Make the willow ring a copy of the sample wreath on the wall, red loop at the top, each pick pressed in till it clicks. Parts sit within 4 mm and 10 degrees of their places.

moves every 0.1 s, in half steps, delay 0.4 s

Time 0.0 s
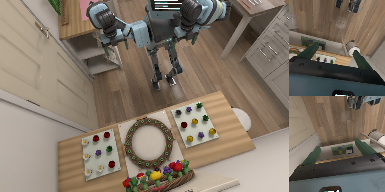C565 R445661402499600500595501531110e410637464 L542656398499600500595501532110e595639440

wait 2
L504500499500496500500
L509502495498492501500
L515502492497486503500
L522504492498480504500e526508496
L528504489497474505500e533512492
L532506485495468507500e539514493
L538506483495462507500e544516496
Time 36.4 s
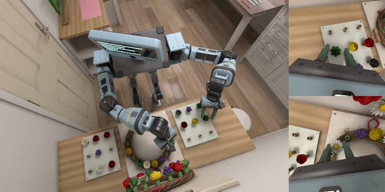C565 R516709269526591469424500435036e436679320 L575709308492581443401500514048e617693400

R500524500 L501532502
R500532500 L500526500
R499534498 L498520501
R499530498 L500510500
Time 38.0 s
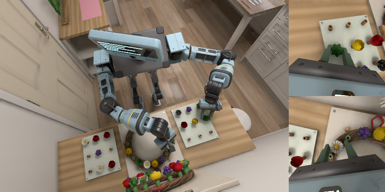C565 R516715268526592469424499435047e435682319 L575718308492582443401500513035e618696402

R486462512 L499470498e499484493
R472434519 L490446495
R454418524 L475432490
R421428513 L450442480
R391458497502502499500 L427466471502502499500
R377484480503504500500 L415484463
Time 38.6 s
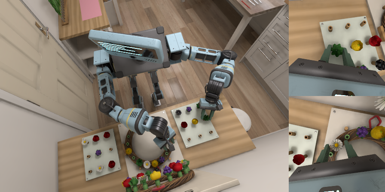C565 R515711269526591469424499435047e434680319 L575715308492582443401500513035e618694401

R374498472 L412494463
R375504466500502500500 L413498464e455484428
R375506460500504500500 L412500466
R380508454500504500500 L410500464
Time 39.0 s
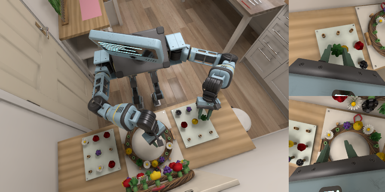C565 R500697272526591469424500435047e419675318 L565703304492582443401500514035e614690389

R383510448501504502500 L413502464
R385512441501504502500 L413500464
R389516437500504500500 L415504463
R395528438500504500500 L424516455
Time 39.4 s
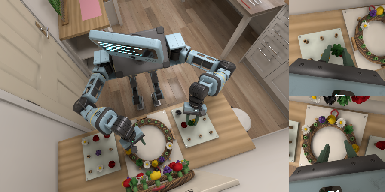C565 R472696265526591468422500437047e398678319 L546702296492582443401500514035e604688373

R407540445500504500500 L435526450
R442548463500504500500 L460530458
R474544483 L482524470
R495528497 L495514486
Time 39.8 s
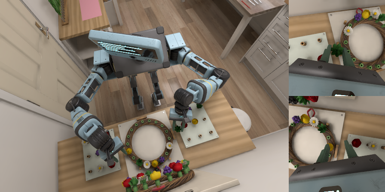C565 R448699253525591468421500439047e386681321 L527703288492582444401500514035e591686359

hold
L500500500
hold
hold
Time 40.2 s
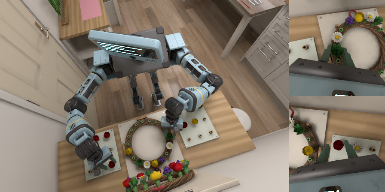C565 R434708245524592468419501441047e381686323 L518708279492582443401500514035e582688352

hold
R503500500
hold
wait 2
R500512500 L500506500
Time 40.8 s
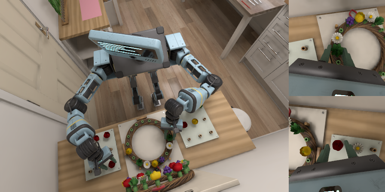C565 R434709245524592468419500441047e380686323 L518709279491582443401500514035e581689352

R500526500499502498500 L500514500
R500534500 L500520500
R500530500e490508504 L500524500
R501524502 L500530500e505510503
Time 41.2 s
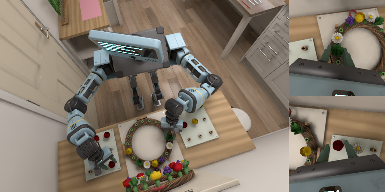C565 R434710245524591467419500441047e381686323 L518709279491582443401500514035e581689352

R500518500 L500536500
L501530502
R499506498501500502460 L501528502
R500502497500500500460 L500516500
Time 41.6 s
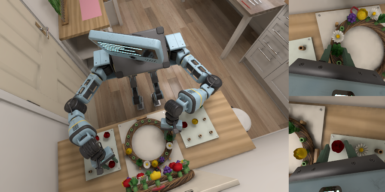C565 R434716245524591467419500442047e379689323 L518714279491582443401500514035e582691352

R502500499500500500460 L500504500506500498512
R502500499500500500490 L500502500
R502500499500500500490
R500500500500500500490 L500498500
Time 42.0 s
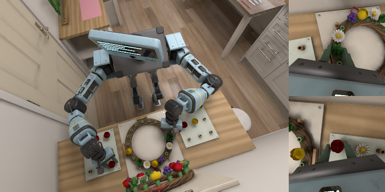C565 R434718245524591467419500442036e378689324 L518714279491580441401499514035e583691353

hold
hold
hold
hold
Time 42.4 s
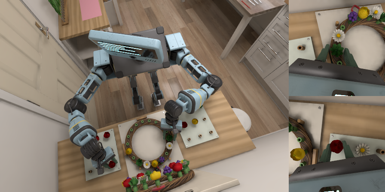C565 R434718245524591467419500442035e378689324 L518714279492582443401500514047e582691353

hold
R500484500 L501488507
R504464502 L503474519
R521440506 L510454536
R545430512 L521442548
R577444521 L548458551500504500500
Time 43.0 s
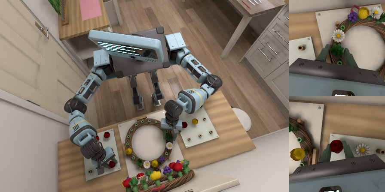C565 R434718245524591467419500442035e378689324 L518714279492582443401500514047e582691353

R599472528 L573490550501506502500
R607500529501498502500 L588514546501508502500
R600516527 L582522540500510500500e570518571
R568528520 L559526528500508500500
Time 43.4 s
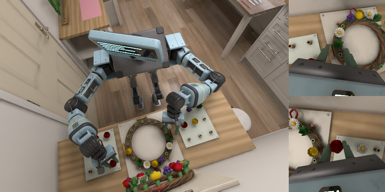C565 R441705247524591467419500442035e382684322 L521704287491582443401500515047e586687355

R533534511 L534524518501506502500
R510522502 L514514507
hold
R498500501
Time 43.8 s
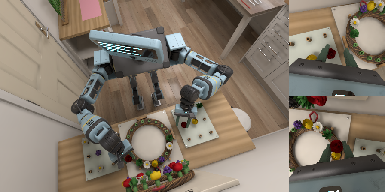C565 R462706253524592468419500441035e394682319 L539707297488581443402500521047e601690369

L500500500
R500502500 L500504500
R500508500 L500514500499500498500
R500514500 L501524502
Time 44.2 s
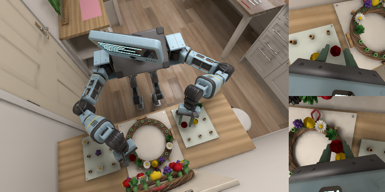C565 R465709254524591467419500441035e396684318 L541709298486582444403499523047e605692374

R500520500 L501530502
R500522500 L500532500
R500530500 L500526500
R503536500 L500520500502500499500
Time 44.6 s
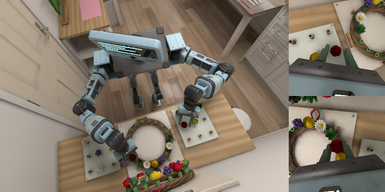C565 R465710254524592467419500441035e396685318 L541711298487581443403500523047e605692374

R500528500500500500500
L500504497500500500460
R500516500 L500502497500500500460
R500504500503500503512 L500502497500500500461
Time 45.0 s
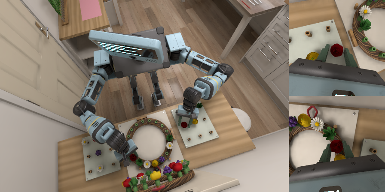C565 R465714254524591467419500441035e394687318 L541717298487581444403500523047e605695375

R502502499
R502498499
R500496500
hold
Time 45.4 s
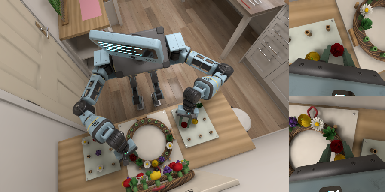C565 R465714254525591466419500441035e394688318 L541718298487582444403500523037e605696375

hold
R497486505 L500484500
R491470511 L499464498
R476450518 L495432491
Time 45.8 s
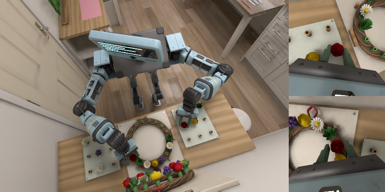C565 R465714254524591467419500441047e394687318 L541718298487582444403500523036e605696375

R457442524 L484414479
R429458519497502497500 L465420451e453454446
R406486511495504494500e416500531 L447444427e432456432
R395502504492504494500 L435472411
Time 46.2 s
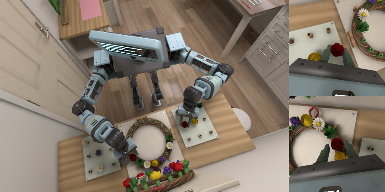C565 R463710255524591467419500441047e393686318 L541712298487582444403500523036e605694374

R395504504492504494500 L431488406
R398510504492506494500 L430500405
R396510503492506494500 L433506405
R396514503492504494500 L439530415
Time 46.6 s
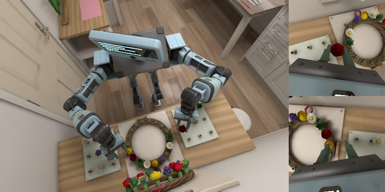C565 R447703259526589463418500443047e381684323 L533697286487582444403500523036e595685363

R405516503492504494500 L449552430
R432520504493504495500 L472558458498498501500
R462520502495504497500 L491548484
R484514500 L502528496
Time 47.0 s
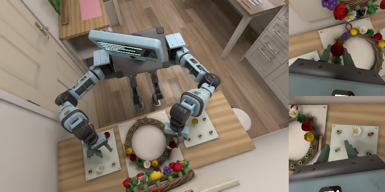C565 R425705260528585456416500446047e362688333 L518698266487582445403500523036e576682350

hold
L500502500
hold
hold
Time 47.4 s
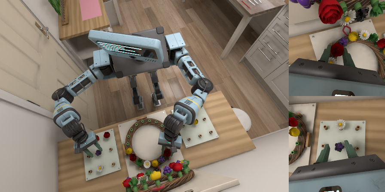C565 R412709260530582451414500448047e352692343 L513709258487582444402500522036e567686345

hold
R500512500 L500506500
R499524498499500498500 L500514500
R499532498 L500520500
R500532500 L501524502
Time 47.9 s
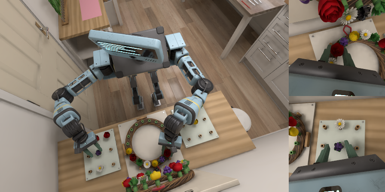C565 R411709260529582451414500449047e351692344 L513709258487582444402499522036e567687345

R501526502 L501530502
R500520500 L500536500
L500530500
R500504497500500500460 L500528500
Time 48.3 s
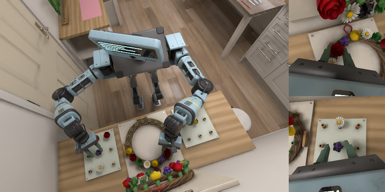C565 R411714260530582451414500449047e350693345 L513712258487582444402499522036e567688345

R500502497500500500460 L500516500
R502502499500500500462 L500506500506500500511
R500502500 L500502500
hold
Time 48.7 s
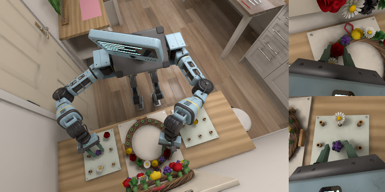C565 R411717260530582451414500448047e350695345 L513714258487580442402500522036e569691346

hold
hold
hold
R500488500 L502486509
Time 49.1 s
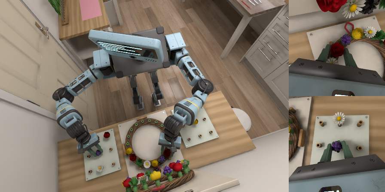C565 R411718260530582451414500449032e350695346 L513715258487581444402499522048e568690346

R503470500 L506470522
R513444502e511478488 L517450541
R528432508e520470477 L530440559
R556442515e528474471 L555456572e571482539
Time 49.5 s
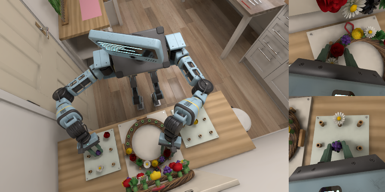C565 R411717260530582451414500449032e350695346 L513714259487582444402499522047e568690346

R581464523501500502500 L577486576502502499500
R593482525 L590502576
R595496526 L593512576
R593500528 L590512576
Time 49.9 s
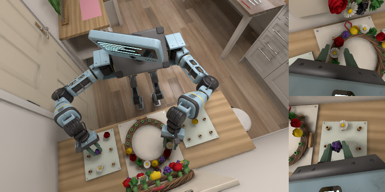C565 R415706261530582451414500449032e352691343 L518704269487581444402499522047e575686349

R593502528 L590512576
R592510526e546492468 L590514576
R582522524 L585516570
R554528516 L563520551
